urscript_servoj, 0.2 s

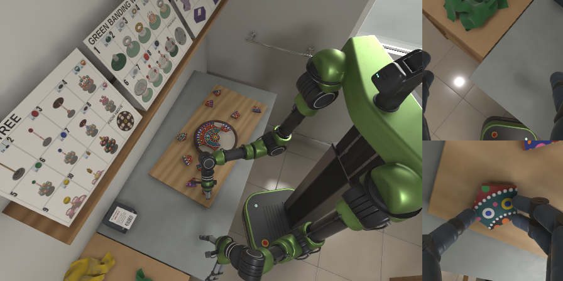R joints -7 8 88 39 -86 104, 521 -97 40, 0 -1 -100, -11 -99 1, 39, tips 0 -27 146, 12 29 147, -12 29 147. L joints 15 12 125 48 -105 92, 575 260 316, 57 4 -82, 7 -100 0, 126, tips 0 75 145, 12 -74 147, -12 -74 147. Torso joints 692. Base. Camera 579 374 1357, -8 -51 -86, -99 15 0
servoj([-0.1258, 0.1420, 1.5282, 0.6720, -1.4962, 1.8121]) # right
rq_move(176) # right
set_thumb([0.000, -0.027, 0.146]) # right
set_index([0.012, 0.029, 0.147]) # right
set_middle([-0.012, 0.029, 0.147]) # right
servoj([0.2701, 0.2041, 2.1884, 0.8331, -1.8265, 1.6107]) # left
rq_move(0) # left
set_thumb([0.000, 0.075, 0.145]) # left
set_index([0.012, -0.074, 0.147]) # left
set_middle([-0.012, -0.074, 0.147]) # left
set_torso([0.692])
set_base([0.000, 0.000, 0.0000])

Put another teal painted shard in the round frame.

servoj([-0.1259, 0.1420, 1.5232, 0.6744, -1.4934, 1.8096]) # right
rq_move(209) # right
set_thumb([0.000, -0.018, 0.143]) # right
set_index([0.012, 0.021, 0.145]) # right
set_middle([-0.012, 0.021, 0.145]) # right
servoj([0.2701, 0.2059, 2.1867, 0.8333, -1.8274, 1.6117]) # left
set_base([0.000, 0.000, 0.0002])
